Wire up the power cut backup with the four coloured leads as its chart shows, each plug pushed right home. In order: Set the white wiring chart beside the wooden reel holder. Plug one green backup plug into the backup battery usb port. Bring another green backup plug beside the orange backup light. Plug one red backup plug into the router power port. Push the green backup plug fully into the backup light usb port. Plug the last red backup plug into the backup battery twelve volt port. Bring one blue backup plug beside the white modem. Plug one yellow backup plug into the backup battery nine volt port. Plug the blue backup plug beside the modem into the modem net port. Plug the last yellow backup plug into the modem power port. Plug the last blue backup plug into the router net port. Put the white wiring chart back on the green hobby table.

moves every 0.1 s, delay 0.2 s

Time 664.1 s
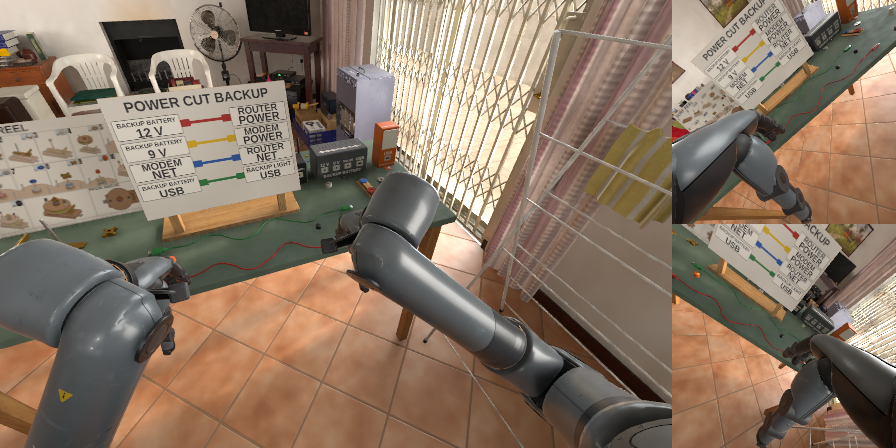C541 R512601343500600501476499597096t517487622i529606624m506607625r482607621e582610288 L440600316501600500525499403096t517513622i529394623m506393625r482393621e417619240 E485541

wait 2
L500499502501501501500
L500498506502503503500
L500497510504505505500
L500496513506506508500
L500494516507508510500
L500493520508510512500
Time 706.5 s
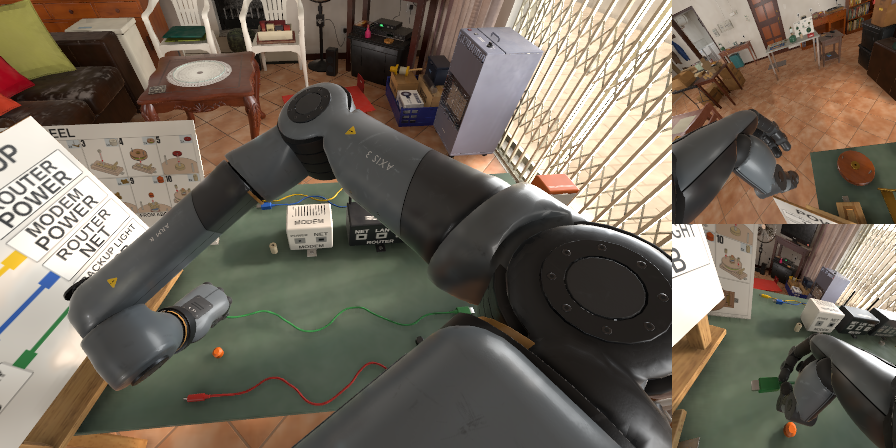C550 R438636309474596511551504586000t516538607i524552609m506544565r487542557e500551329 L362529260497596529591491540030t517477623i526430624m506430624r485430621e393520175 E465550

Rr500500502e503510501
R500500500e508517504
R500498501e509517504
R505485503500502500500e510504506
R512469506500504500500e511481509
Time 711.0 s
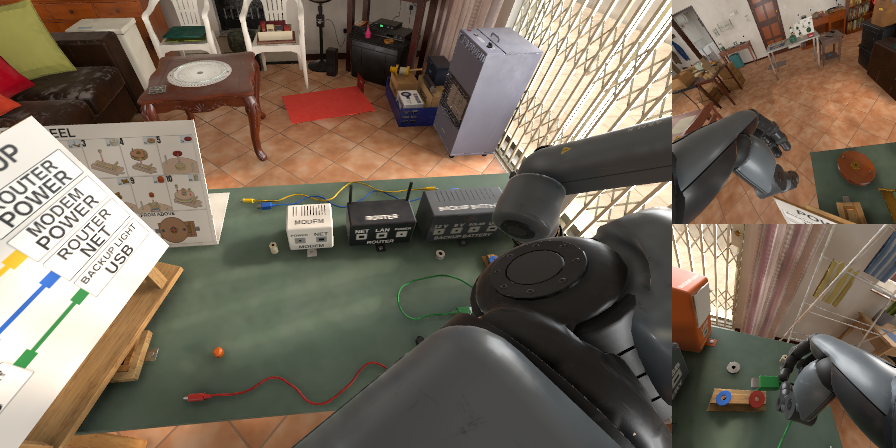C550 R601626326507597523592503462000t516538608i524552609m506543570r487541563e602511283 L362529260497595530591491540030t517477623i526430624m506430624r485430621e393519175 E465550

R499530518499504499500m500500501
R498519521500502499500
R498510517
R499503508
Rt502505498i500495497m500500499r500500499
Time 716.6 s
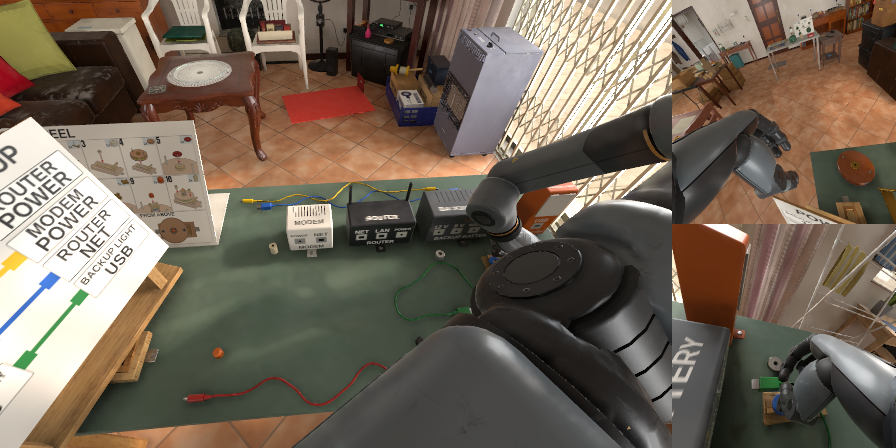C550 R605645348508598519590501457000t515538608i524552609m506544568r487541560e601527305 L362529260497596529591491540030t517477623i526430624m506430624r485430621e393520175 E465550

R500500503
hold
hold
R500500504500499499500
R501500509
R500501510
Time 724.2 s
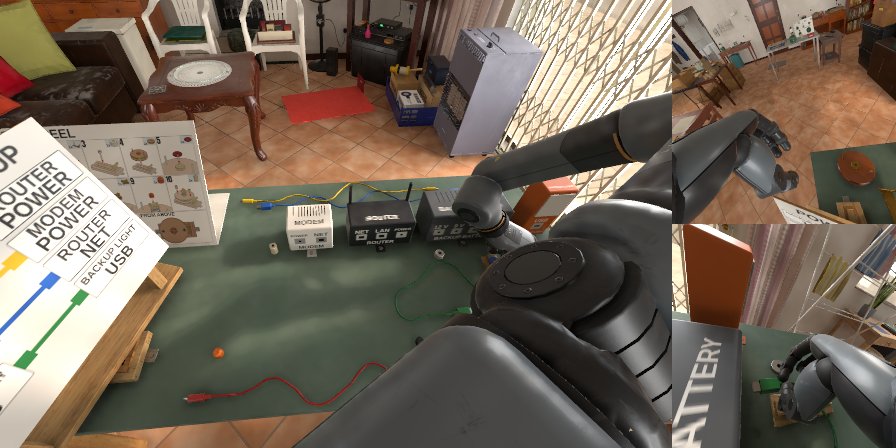C550 R606645349519597517587492452000t514539608i524551610m506545564r486543557e600532309 L362529259497596529591491540030t517477623i526430624m506430624r485430621e393520175 E465550

R501500508500501500500
R502500515
R501500514500501500500
R500500510
R499500508
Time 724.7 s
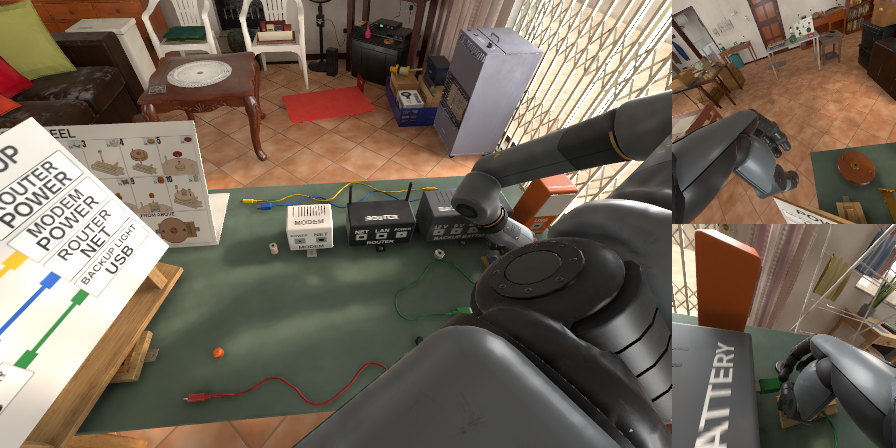C550 R606645353519597517587492451000t514539608i524551610m506545564r486543557e600533311 L362529260497595529591491540030t517477623i526430624m506430624r485430621e393520175 E465550

R499499508t505513493i499486490r500500499
Rt505512494i499487491
R499500507t505509496i499490494m500499501r500500501
R498501507t505505497i500493495m500499503r500499503 L499501502
Rt505504498i500494496m500499505r500499504
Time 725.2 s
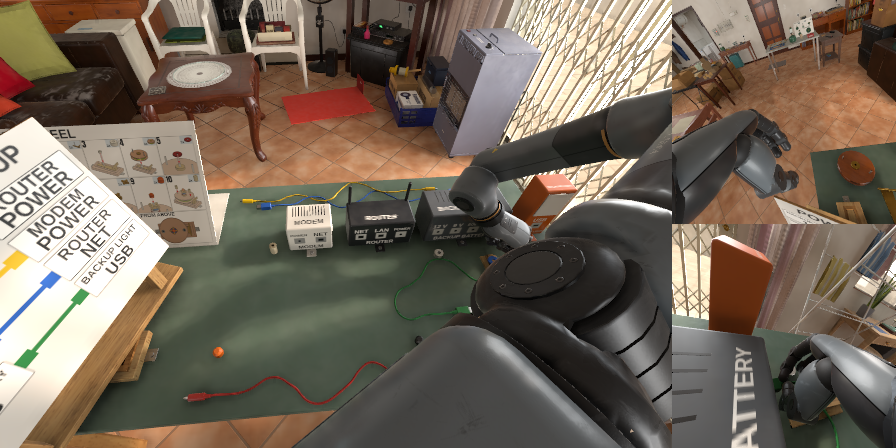C550 R606645356519597517586492450000t513540607i524552610m506545564r486543556e599534312 L362529260497595530591491540030t517477623i526430624m506430624r485430621e393520176 E465550

R498500506m500499505r500499504
R499500499m500500504r500499503
R500500491r500499502
R502500481t504505497i499492495
R503499473t504506497 L501500501
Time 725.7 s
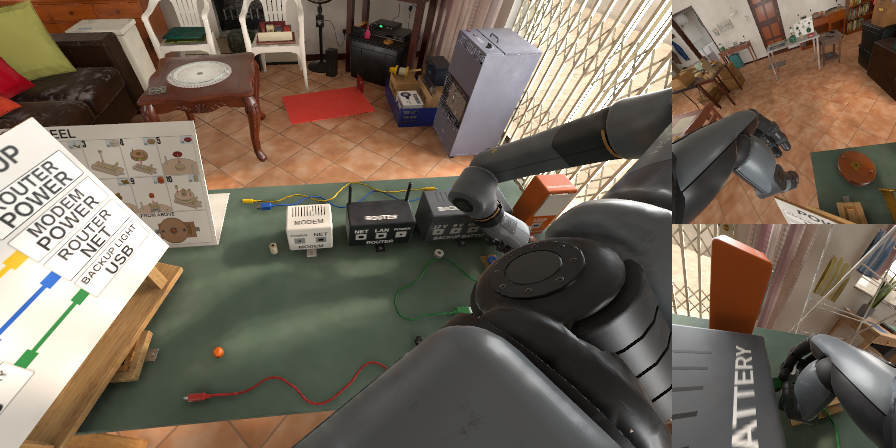C550 R606645355519597518586492450000t514539608i524552610m506544570r487541562e599533311 L362529259497595530591491540030t517477623i526430624m506430624r485430621e393520175 E465550

R503499468t504507497i499491495m500500499r500500499
R504499466499500500500t504508496i499491494m500500498
R504500466t504509496m500500497r500501498 L500500501
R503500470i499490493r500501498
Rt504510495m500500498r500501498
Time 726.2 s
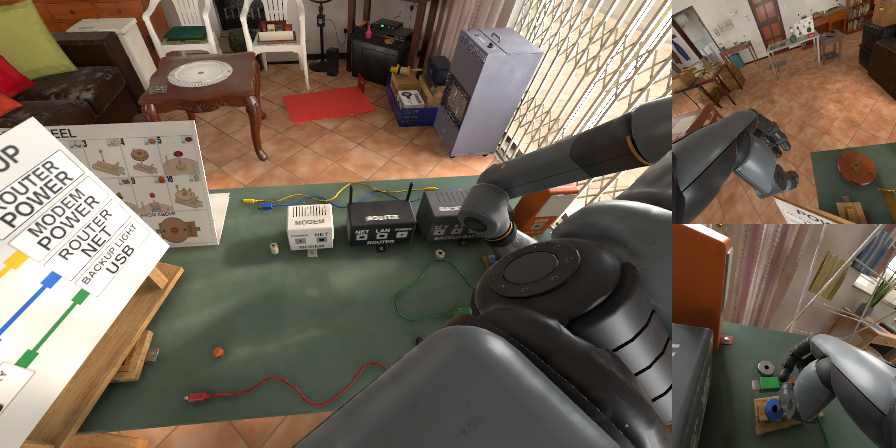C550 R607645339519597517587492451000t514539608i524551610m506544569r487541561e601528305 L362529260497595530591491540030t517477623i526430624m506430624r485430621e393520176 E465550

R500500498
R499500504t504511494i499489492m500500498r500500498 L500500499
hold
Rt505512493i499488491m500501498r500501498
hold
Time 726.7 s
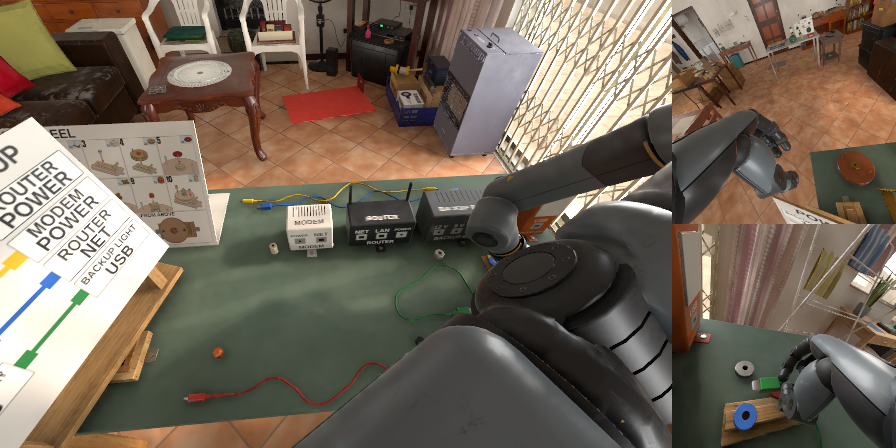C550 R608645334519597517587492451000t514539608i524551610m506544566r487542559e602527304 L362529260497596529591491540030t517477623i526430624m506430624r485430621e393520175 E465550

hold
R497498511500502500500
R494497523500504499500
R494497528500505499500
R494498527501504499500t504509496i499491494
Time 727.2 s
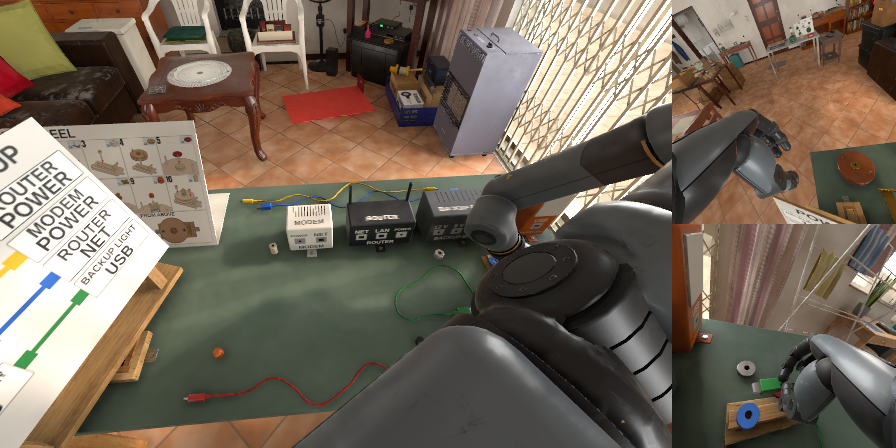C550 R607644338519597516586492449000t514539608i524551610m506545564r486543557e601528306 L362529260497595530591491540030t517477623i526430624m506430624r485430621e393520175 E465550

R496499522t504505498i499494496m500499501r500499501
R498499517m500499503r500499503
R499499509m500499504r500499504
Rr500499503
hold
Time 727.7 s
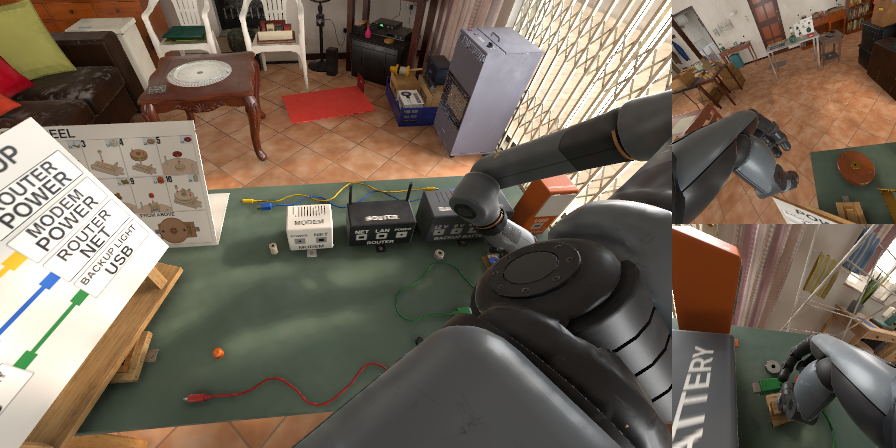C550 R605644349521596516583491445000t514539608i524551610m506544566r487542559e600532310 L362529260497596529591491540030t517477623i526430624m506430624r485430621e393520175 E465550

Rt504507497i500493495
R500500501
R500500508t504508496i499492494m500500499r500500499
R499500515
R498501515t504509496i499491494m500500498r500501498
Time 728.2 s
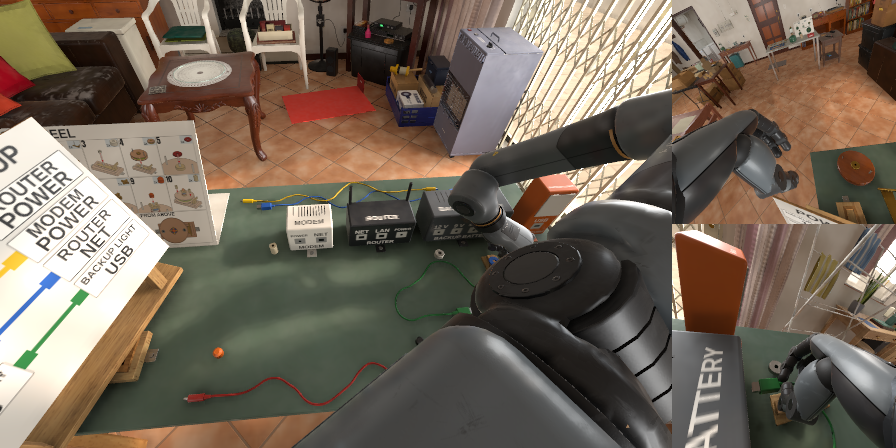C550 R605643351521596516583491445000t514539608i524551610m506544568r487541561e600532310 L362529260497595530591491540030t517477623i526430624m506430624r485430621e393520175 E465550

R499501511
R500500508t504510495i499490493
R499499508t505511494i499489492m500501499r500500499
Ri499488492
R499500506500500500500t505511494
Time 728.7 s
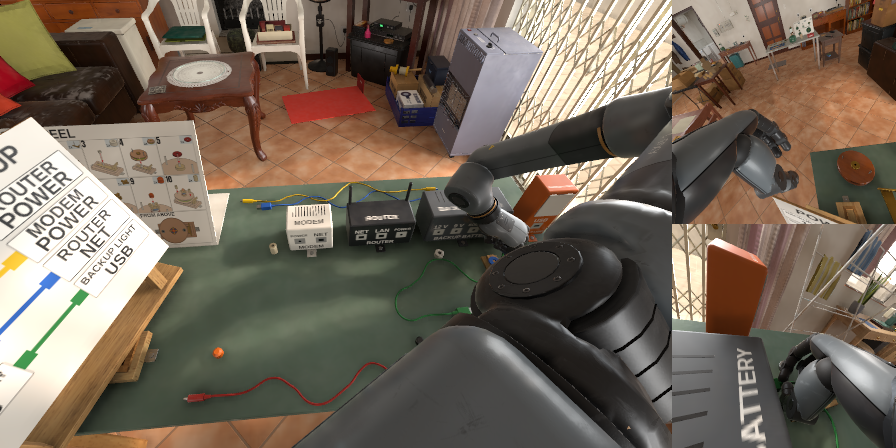C550 R604644356521596516583490445000t513540608i524551610m506544566r487542559e599535313 L362529260497595530591491540030t517477623i526430624m506430624r485430621e393520176 E465550

Rt506512493i499487491 L499500502
R498500505m500499501r500500501 L499500501
R498500505t506513493i499486490
R498500509
R497500513t507514492i499485489
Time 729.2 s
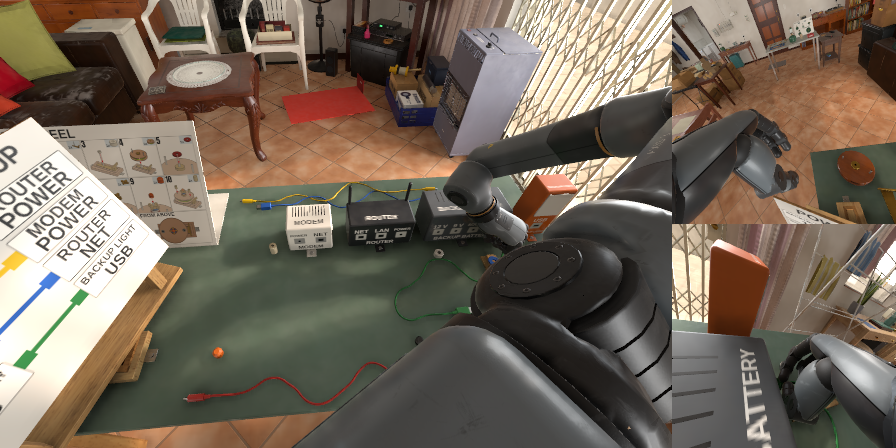C550 R604644356522596515583490444000t513540608i524552610m506544566r487542559e599535313 L362529259497595530591491540030t517477623i526430624m506430624r485430621e393520175 E465550

R496500516t507514491i499484488
R496501516
R496500515t507515490i499482487
hold
R498501509
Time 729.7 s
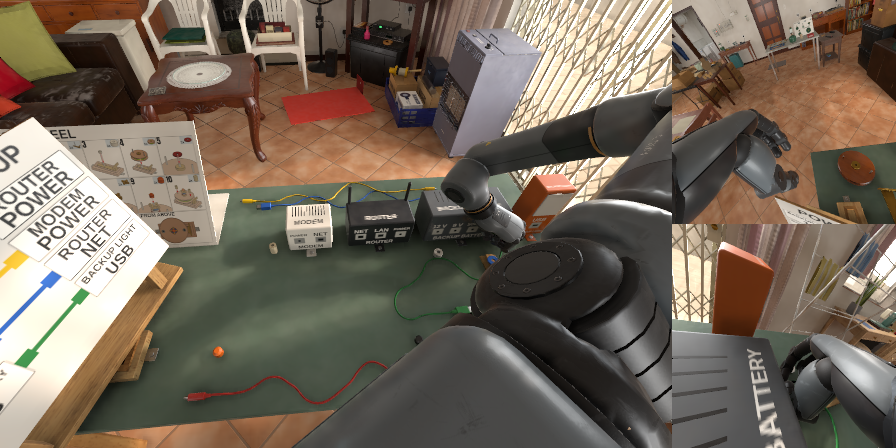C550 R604643359522596514582489444000t513542608i524553610m506544567r487542559e598537316 L362529260497595530591491540030t517477623i526430624m506430624r485430621e393520177 E465550

R498501505t507516489i498480485
R498500504 L499501504
R498500504t507518488m500501499r500500499
R498500504t508518488i499479484 L500500502
hold
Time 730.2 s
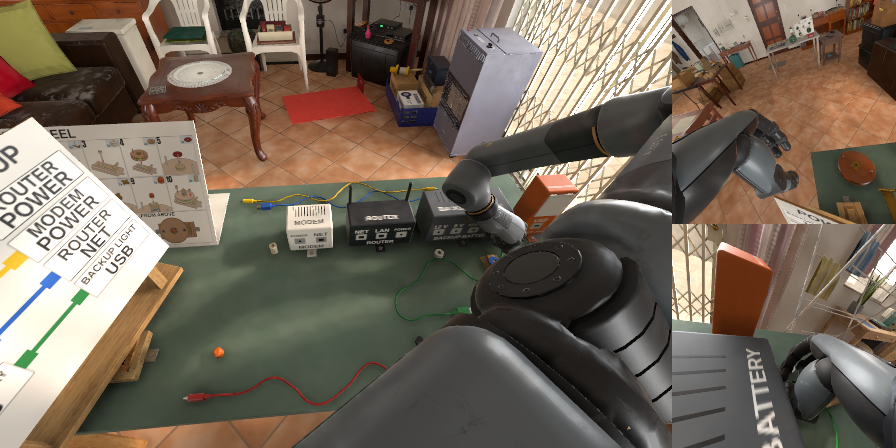C550 R604643357522596515582490444000t513541608i524553610m506544566r487542559e598536314 L362529259497595530591491540030t517477623i526430624m506430624r485430621e393520175 E465550

Rt508519487i498478483m500500499
R499501503 L499501503
R499501498t508520486i498477482r500501499
R499500493
R500500493500500500500
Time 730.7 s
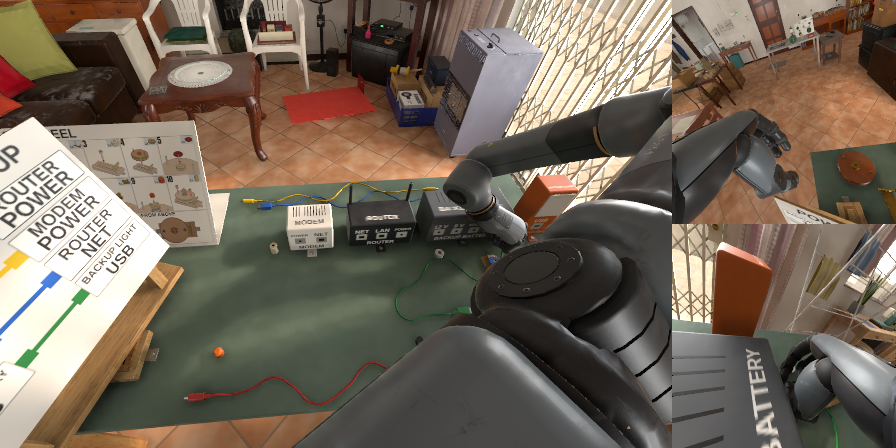C550 R605644357522596516582491444000t513541608i524552610m506545565r487542558e599535313 L362529260497595530591491540030t517477623i526430624m506430624r485430621e393520176 E465550

R500500493t508519487i498480483
hold
Rt508518488i498480482
hold
R500500495t507512493i499488488m500500502r500499502
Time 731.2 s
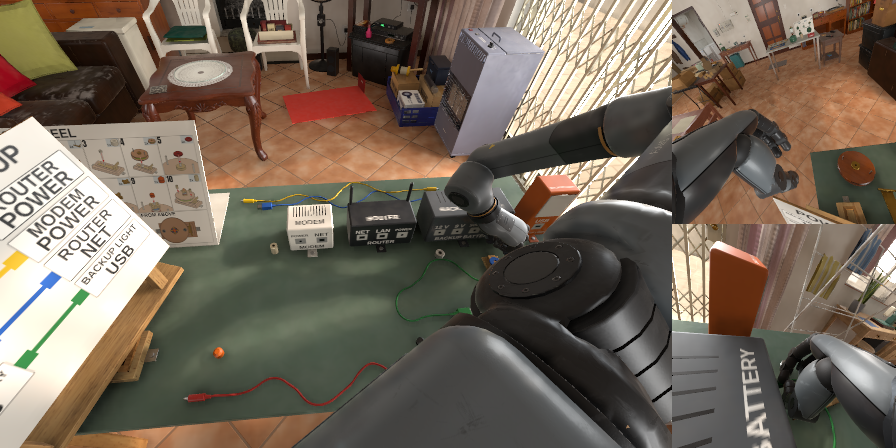C550 R605643356522596516582491444000t513543606i524549610m506545565r486543558e599534312 L362529260497596529591491540030t517477623i526430624m506430624r485430621e393520175 E465550

R500498494t504498499i500502496m500500506r500499505
R500485490t504488501i501512499m500500506r500499505
R500472487t504487502i501514500m500500506r500499506
R498465486500504500500t502490501m500499505r500499505
R494468486500509500500i500504500 L500500498
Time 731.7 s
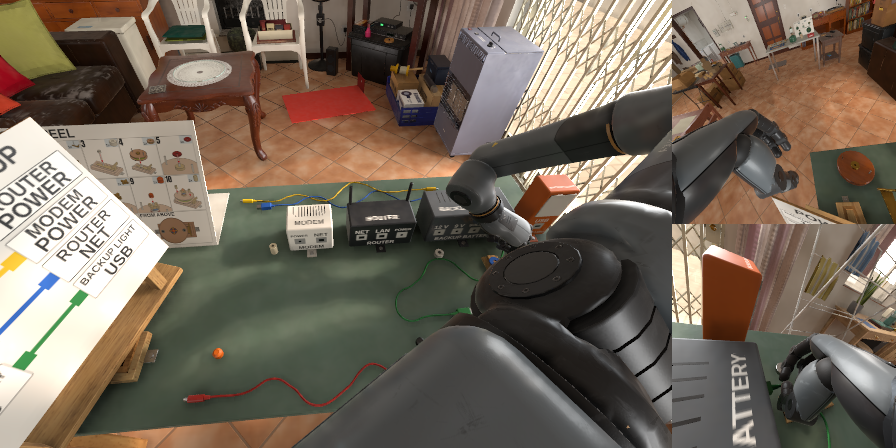C550 R605638353522596516582491444001t516534607i525559609m506544572r487541563e600530308 L362529260497596529591491540030t517477623i526430624m506430624r485430621e393520175 E465550

R489476486501514501500t500499500 L500500500
R485485486501518501500
R482490484501519500500
R480494482501519500500
R480496482501519501500
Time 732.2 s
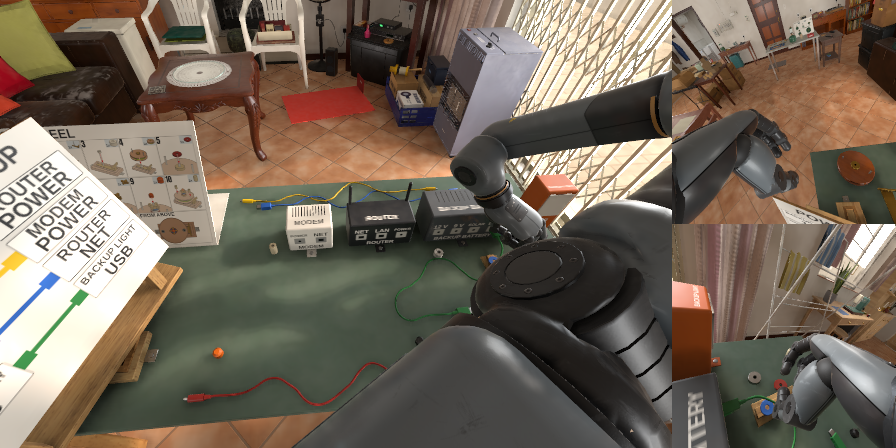C550 R598626344524596512565493424007t517530608i525563609m506543575r487541567e601524303 L362529260497596529591491540030t517477623i526430624m506430624r485430621e393520175 E465550

R479497482501519501500
R480498483501519500500
R480499483501519500500
R480500482502518501500
R479500482502519501500
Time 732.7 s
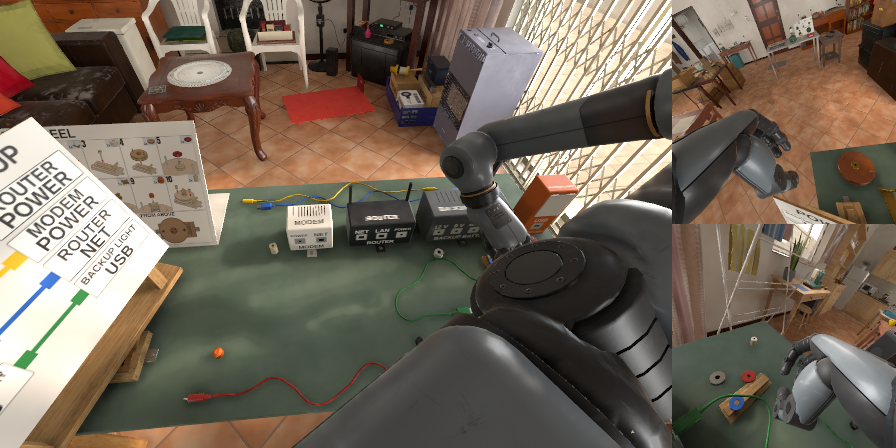C550 R587624335527596506535496406007t517530608i525563609m506543575r487541567e601525304 L362529260497596529591491540030t517477623i526430624m506430624r485430621e393520175 E465550

R480500482501519500500
R479502482501519500500
R480504483501519500500
R480505483502519500500
R481507483502518500500
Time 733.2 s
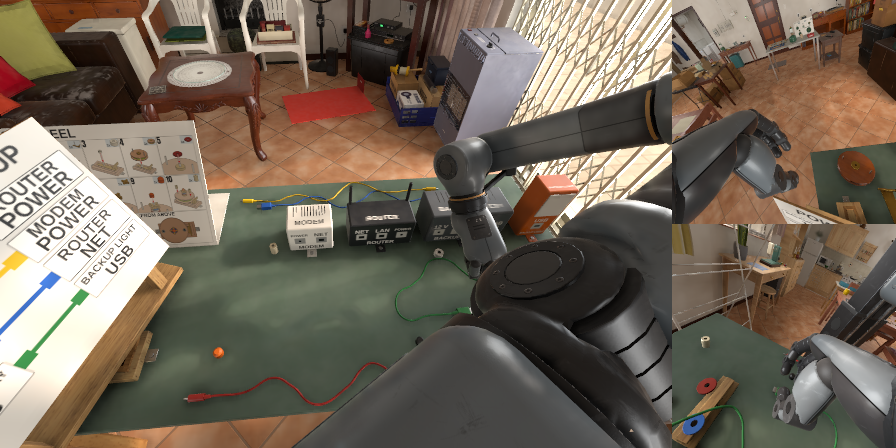C550 R575625325528596500500500400007t517530608i525563609m506543575r487541567e601524303 L362529260497596529591491540030t517477623i526430624m506430624r485430621e393520175 E465550

R482510484501518500500
R483514486501519499500
R486518488502519499500
R490524491502516500500
R494525494501513500500
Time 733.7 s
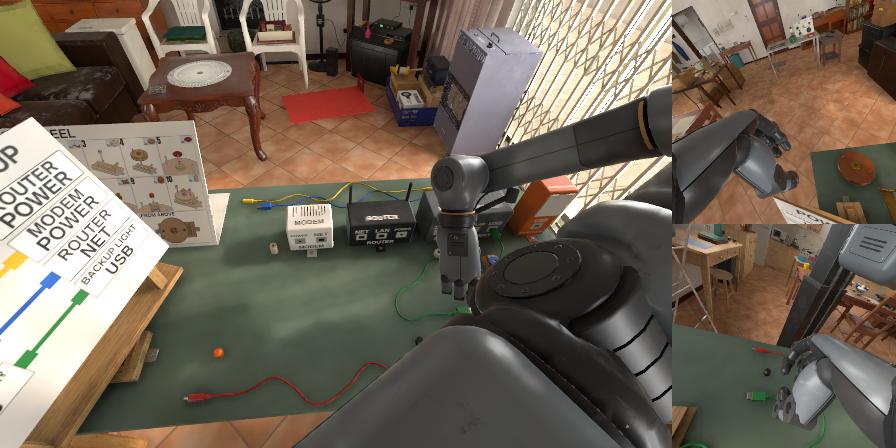C550 R566632317528596493466503406007t517530608i525563609m506543575r487541567e601526304 L362529260497596529591491540030t517477623i526430624m506430624r485430621e393520175 E465550

R498516497500508500500
R500505500
hold
hold
R505512499t500497500i500503500
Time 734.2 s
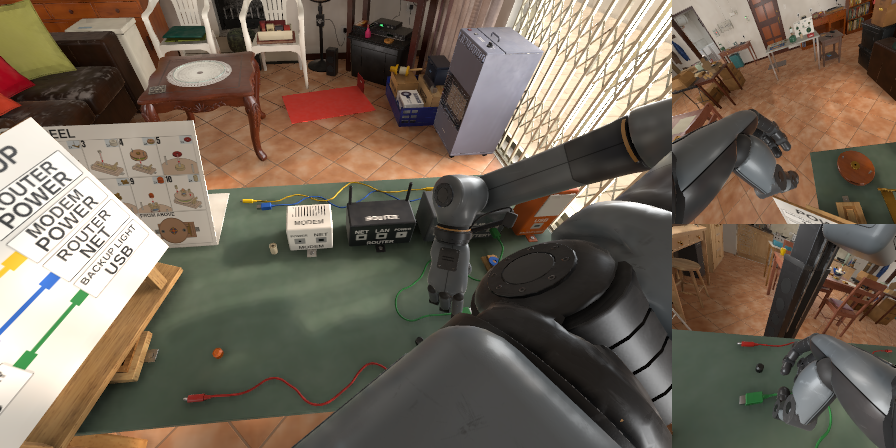C550 R564639316527596490454504411007t517530608i525563609m506543575r487541567e601529307 L362529260497596529591491540030t517477623i526430624m506430624r485430621e393520175 E465550

R510525498
R511528498
R508526499
R504522499501501500500
R501517499
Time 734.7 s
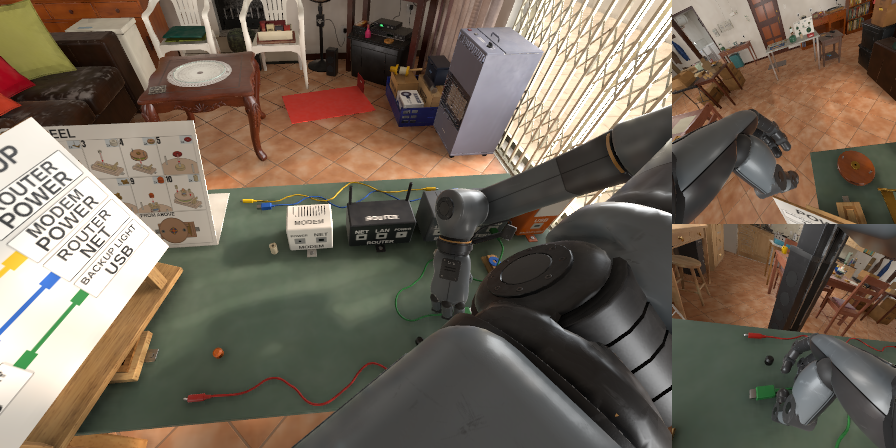C550 R568650315527596490454504411011t517527608i526566609m506543575r487541567e600535310 L362529260497596529591491540030t517477623i526430624m506430624r485430621e393520175 E465550

R500511499
hold
hold
Rt496498504
R500506497t496497505
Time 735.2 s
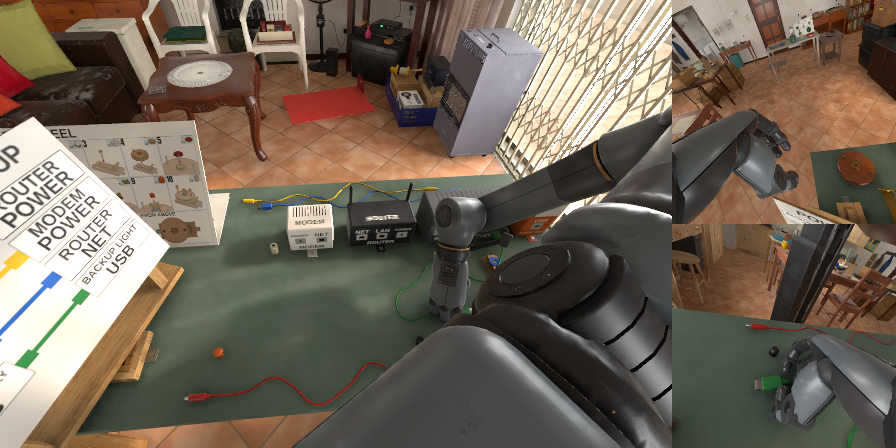C550 R569653316528596491454505412009t520529604i526566609m506543575r487541567e600537312 L362529260497595530591491540030t517477623i526430624m506430624r485430621e393520175 E465550

R500501498t495497506
R500498499t495496506
R500502499t495497505
R501503500t501500500
R500503499t502501499
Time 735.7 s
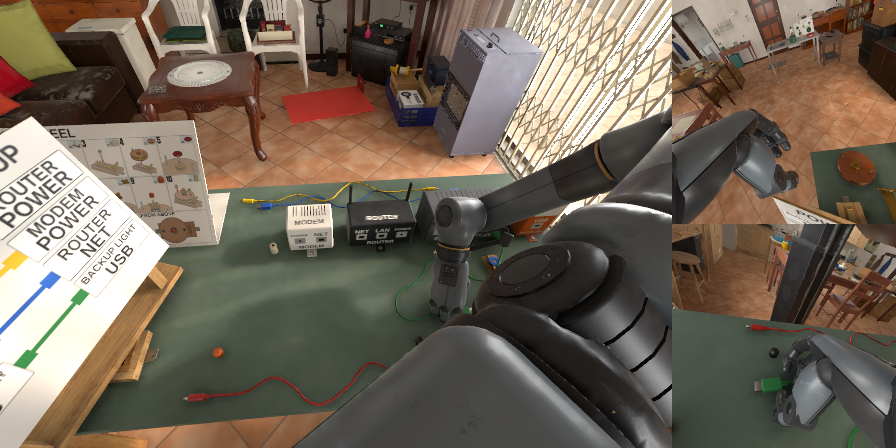C550 R568653316527596491454505411013t515525609i526566609m506543575r487541567e600537312 L362529260497596529591491540030t517477623i526430624m506430624r485430621e393520175 E465550

Rt502501499
Rt501502499
R501501500
Rt501503500i500498500
Rt500504500i499495500
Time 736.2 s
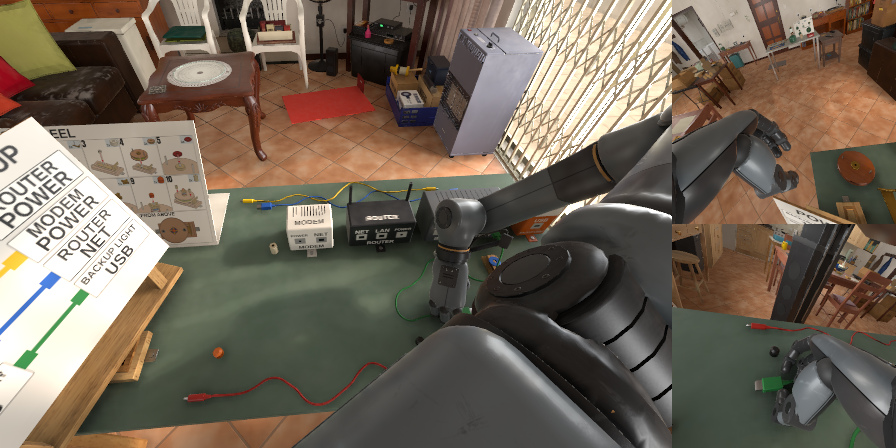C550 R568654315527596491454505412011t517527607i526566609m506543575r487541567e600537312 L362529260497596529591491540030t517477623i526430624m506430624r485430621e393520175 E465550

Rt500503501
Ri500495500
Rt500502500i500495500
Rt500502500i500495500
Rt500502500i500495500
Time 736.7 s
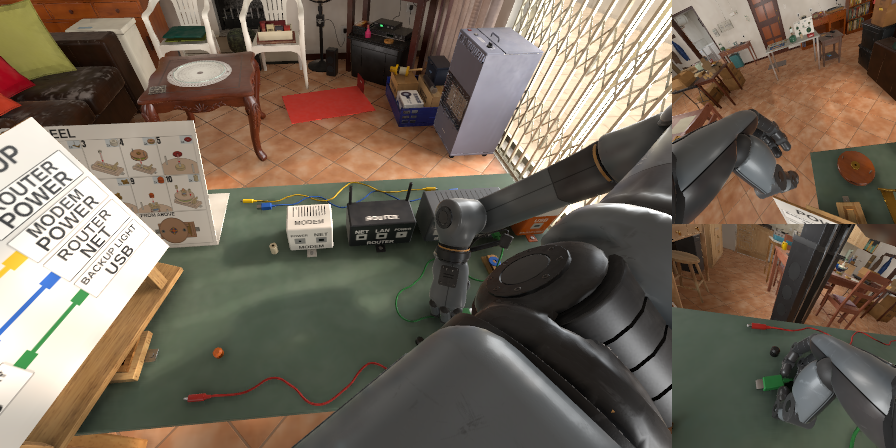C550 R568654315527596491454505412004t518531607i525559609m506543575r487541567e600537312 L362529260497596529591491540030t517477623i526430624m506430624r485430621e393520175 E465550

Rt501506497i500493495m500500499r500500499
Rt502516492i499485489m500500497r500500497
Rt504523487i499479484
Rt503520490i499483489m500500497r500500497
Rt503517491i499485491m500500497r500500497
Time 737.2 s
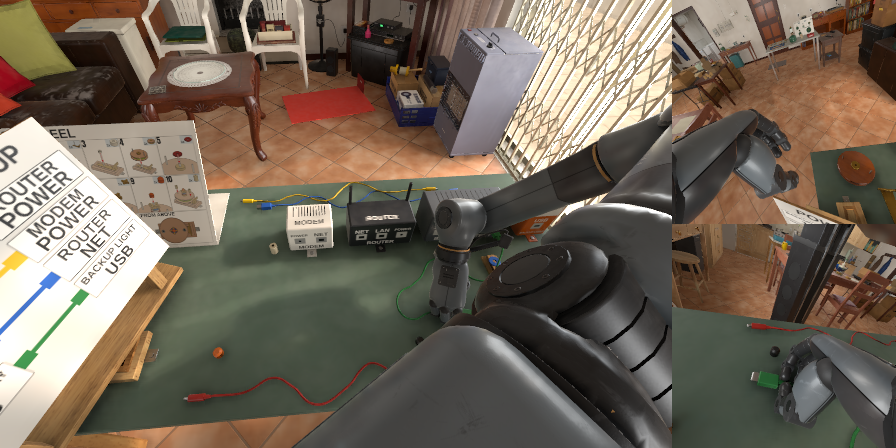C550 R568654315527596491454505411000t518537605i524552605m506543573r487541564e600537312 L362529260497596529591491540030t517477623i526430624m506430624r485430621e393520175 E465550

R500498500t502514493i499488493m500500497r500500497
R500492500t501511495i499490495m500500497r500500497
R500486500t501509496i499491496m500500497r500500497
R500479500t501510496m500500497
R500474500t501511495i499491495m500500497r500501497
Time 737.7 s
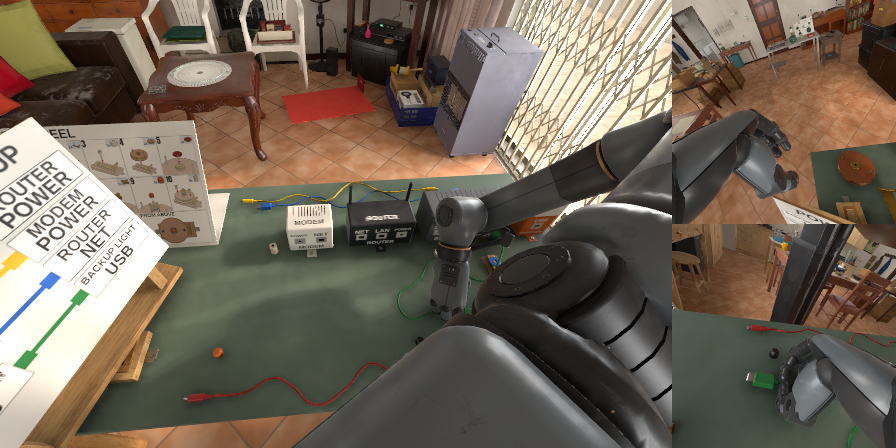C550 R568651315527596491454505411000t518537607i524551607m506544568r487541560e600535310 L362529260497596529591491540030t517477623i526430624m506430624r485430621e393520175 E465550

R500469500m500500497
R499468500i499490494m500501498
R500480500t502514492i499488492r500501499
Rt502516491i499486490m500501499
Ri499486491
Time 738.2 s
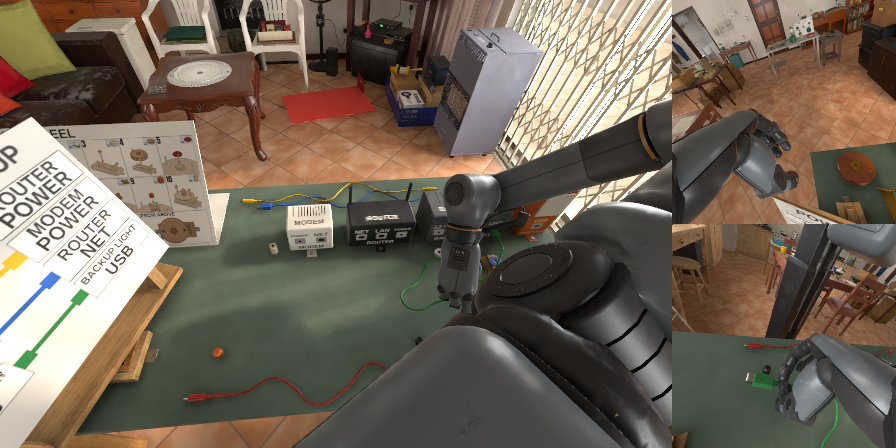C550 R568637315527596491454505412000t518537608i524550608m506544564r487542557e601525304 L362529260497595530591491540030t517477623i526430624m506430624r485430621e393520175 E465550

R500500501t501512494i499490494m500501499r500501499
Rr500501500
R500502500t501513493i499489493
R500513499
R500524499
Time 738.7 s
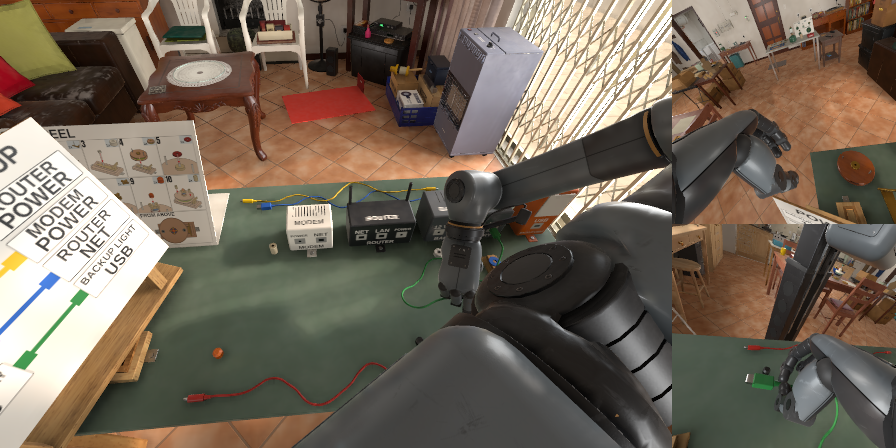C550 R568637316527596491454505412000t518537608i524550609m506546563r486543556e601525304 L362529260497596529591491540030t517477623i526430624m506430624r485430621e393520175 E465550

R500528500
R500526501t502514492i499488492
R500521500t502517491i499486490
R500516499t503519489i499484488
R500509499i499485488
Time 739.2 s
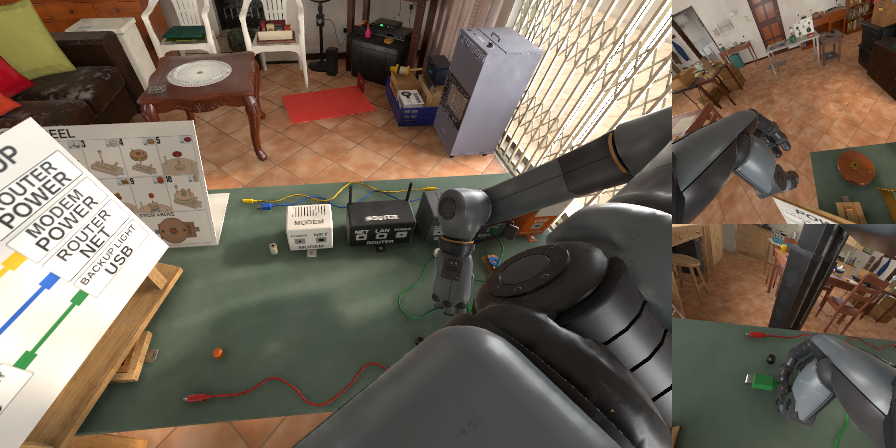C550 R568650315527596490454504412000t518537608i524550609m506546563r486543556e600534310 L362529260497596529591491540030t517477623i526430624m506430624r485430621e393520175 E465550

Rt502515492i499488491r500500499
Rt501513493i499489492
hold
R500500500r500500501
Rt501508495i500495495m500499503r500499503
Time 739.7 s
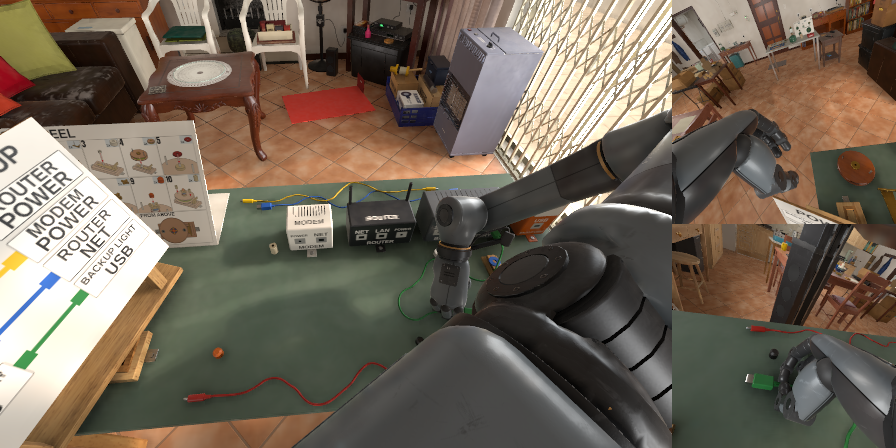C550 R568652315527596491454505412000t518537609i524550609m506546563r486543555e600536311 L362529260497596529591491540030t517477623i526430624m506430624r485430621e393520175 E465550

Rt500498498i501507499m500500506r500497506
Rt499491500i501515500m500498508r501496508
Rt499488502i501515501m500500506r500498508
Rt500491501m500500505
Rt500497499i500503500m500500504
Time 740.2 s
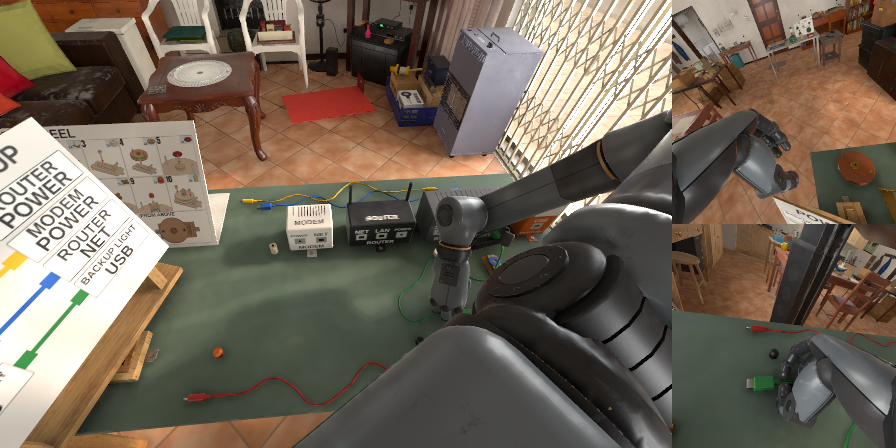C550 R568652315527596491454505411007t517530608i525563609m506544571r487539564e600536311 L362529260497596529591491540030t517477623i526430624m506430624r485430621e393520175 E465550

hold
R500498500
R500488500
R500479500
R500483500
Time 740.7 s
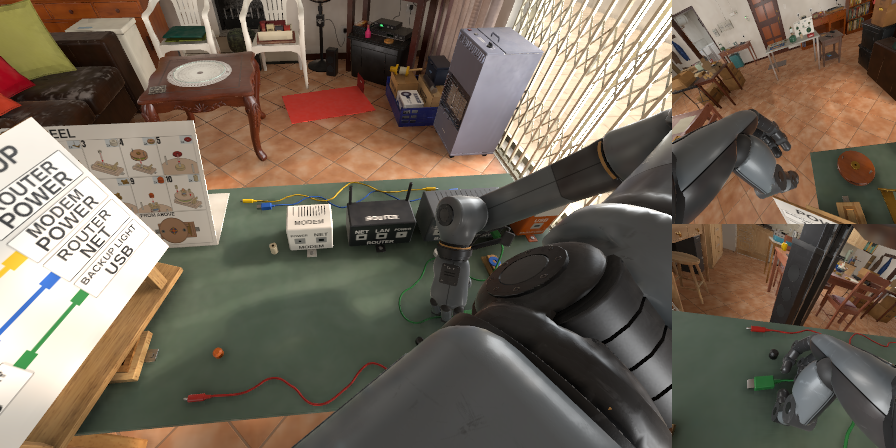C550 R568650315527596491454505411011t517527607i526566609m506544575r487540566e600534310 L362529260497596529591491540030t517477623i526430624m506430624r485430621e393520175 E465550

hold
hold
hold
hold
hold
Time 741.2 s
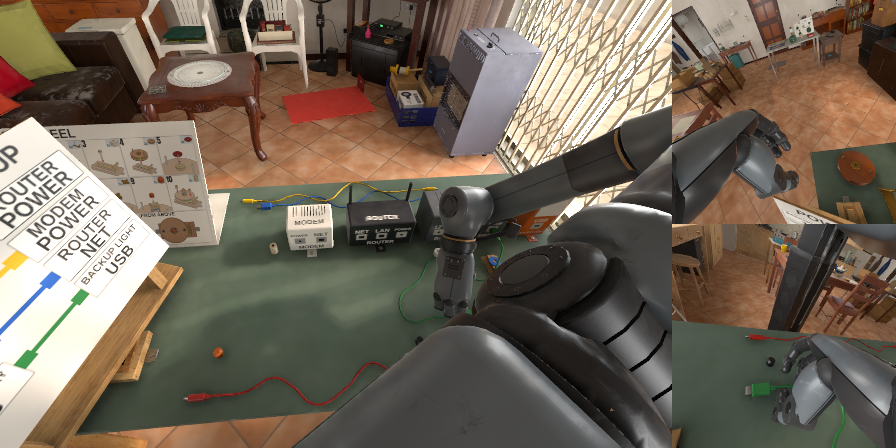C550 R568646315527596491454505412011t517527607i526566609m506544575r487540566e601531308 L362529260497596529591491540030t517477623i526430624m506430624r485430621e393520175 E465550

R504509497
R508517495500501500500
R507520496
R504517499
R501510499
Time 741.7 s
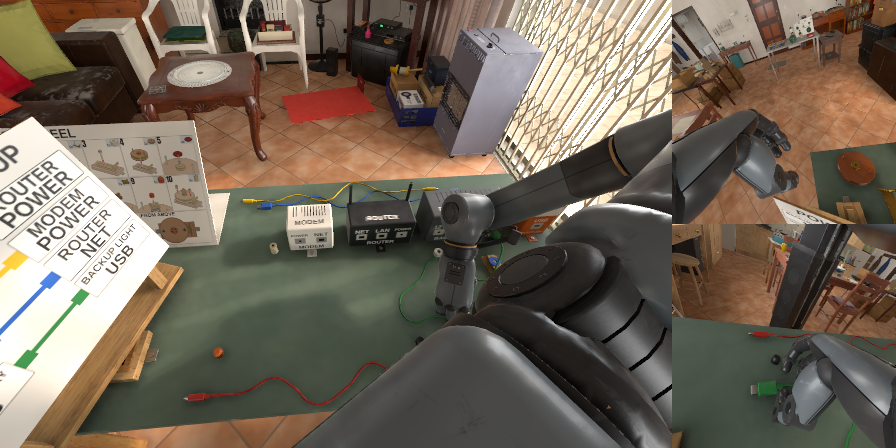C550 R571652314527596490453504412011t517527607i526566609m506544575r487540566e601535310 L362529260497596529591491540030t517477623i526430624m506430624r485430621e393520175 E465550

hold
Rt500500501
hold
Rt500502501i500498500
R500502500t500504501i500496501
hold
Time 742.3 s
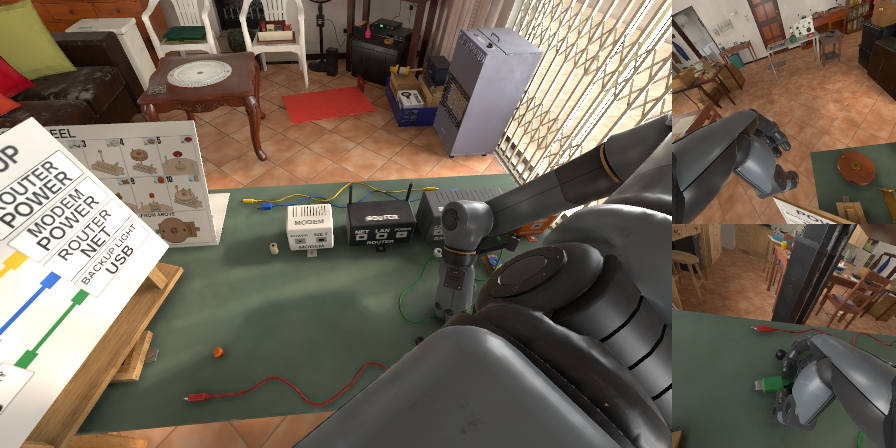C550 R571654314527596491453505412010t518527607i526565609m506544575r487540566e601536311 L362529260497596529591491540030t517477623i526430624m506430624r485430621e393520175 E465550

Ri500495500
Ri499495500
Rt499502501i499495500
Rt499502501i499495500
Rt500506498i499493496m500500499r500500499
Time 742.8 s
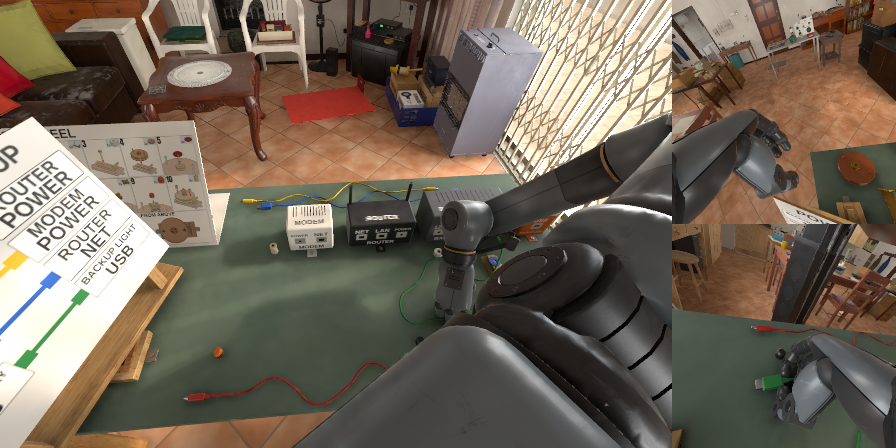C550 R571654314527596491453505412004t518530607i525559609m506544575r487540566e601536311 L362529260497595530591491540030t517477623i526430624m506430624r485430621e393520175 E465550

Rt502516493i499485490m500500497r500500497
Rt503523487i498480483
Rt504523488i499480484m500500497r500500497
Rt505524487i498478483m500500497r500500497
R500500500t504517492i499485491m500500497r500500497
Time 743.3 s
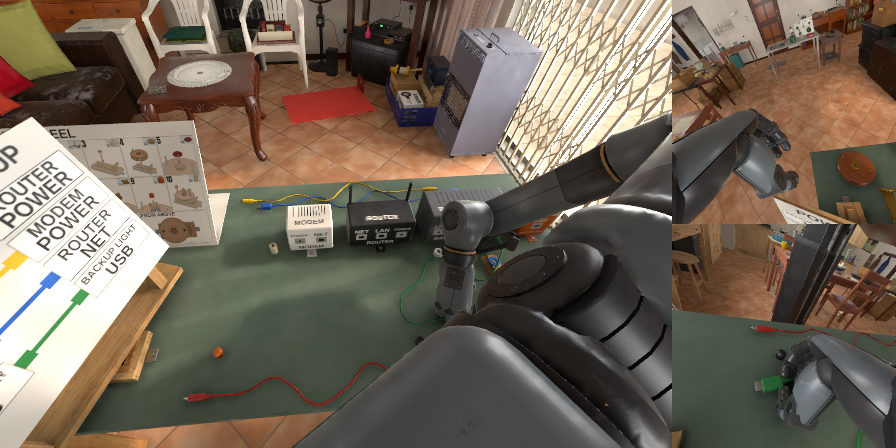C550 R571654314527596491453505412000t516537604i524551605m506544572r487540563e601536311 L362529260497595530591491540030t517477623i526430624m506430624r485430621e393520175 E465550

R500492500t504513495i499488494m500500497r500500497
R500485500i499487493m500500497r500500497
R500478500t503511495i499489494m500500497
R500474500t503509496i499491495m500500497r500501498
R500469500i499491495m500500497
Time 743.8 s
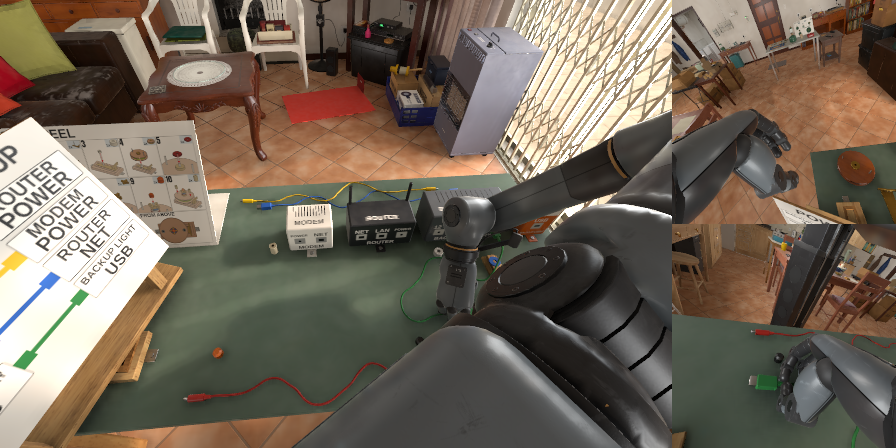C550 R571649314527596491453505412000t516537606i524551607m506544567r487540559e601532308 L362529260497596529591491540030t517477623i526430624m506430624r485430621e393520175 E465550

R500469500t503508496i499492496m500501498r500501499
R500480500t503508497i500493497m500501500r500502500
R500493500m500500501r500501501
Rt502506498i499496498m500500502
Rt502504498i500497498m500499503r500499502
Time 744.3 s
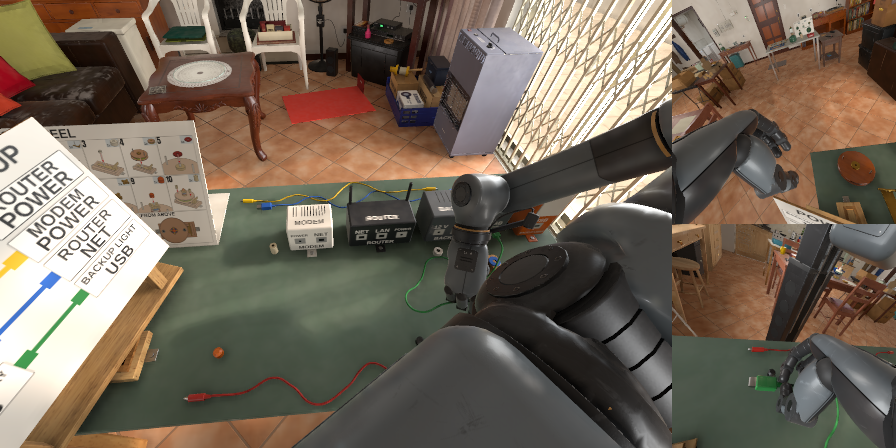C550 R571637314527596491453505412000t516537607i524550608m506545565r487542558e601523303 L362529260497595530591491540030t517477623i526430624m506430624r485430621e393520175 E465550

Rm500499503r500499503
Rt502505498i500496498m500500503
Rm500500502
R502491500500498500500
R506476501500495500500
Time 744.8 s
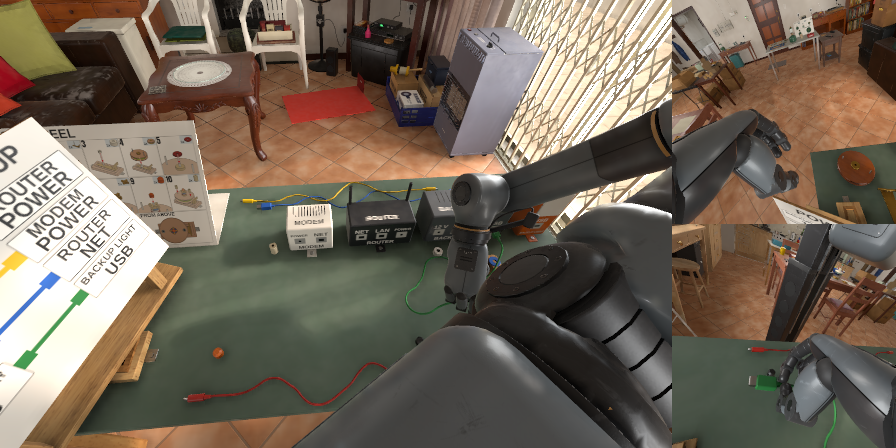C550 R571637314527596490453505412000t516537608i524550609m506544569r487541561e601524303 L362529260497596529591491540030t517477623i526430624m506430624r485430621e393520175 E465550

R509466500499490500500t502506497i499494497
R512464499499485501500t502507497m500500499e500483479
R515465500499481501500t503508497i500493496
R518467501499481500500t503509496i500493495
R523471502498481500500t503510495i500492494
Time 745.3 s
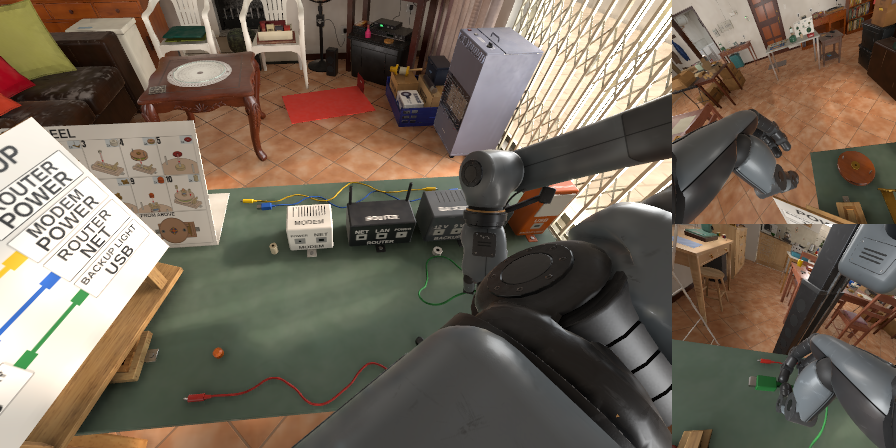C550 R576621314527596496473504404000t516537608i524550609m506544568r487541561e601514293 L362529260497596529591491540030t517477623i526430624m506430624r485430621e393520175 E465550

R527475502498480500500i499491494
R531481502499481500500t503511495
R534486503499481500500t503511494i499490493
R537491506499481499500t503512494
R537497508499481499500t503513493i499489492
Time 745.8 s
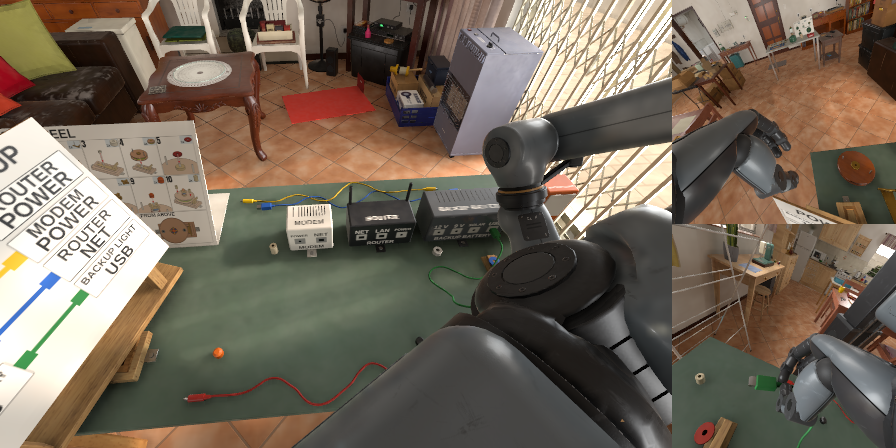C550 R591608315527596504508502400000t516537608i524550609m506544568r487541561e598505281 L362529260497596529591491540030t517477623i526430624m506430624r485430621e393520175 E465550

R536502510499481500500
R536505511499481500500t504514493i499488491r500500499e500500496
R536507512499481499500
R535510512499481499500t505514493i499487490
R534512512499481500500
